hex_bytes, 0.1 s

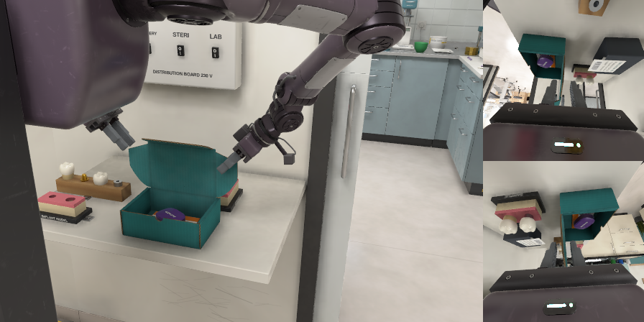R -33 418 1017, -67 71 20, -29 0 -96, 26. L -298 391 1096, 66 73 -18, 27 0 96, 26. Base. Camera 582, 1 37 93, 100 -2 0

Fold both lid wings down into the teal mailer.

81F8077E37FF8137FBC2980B80787C800800800C37800800800
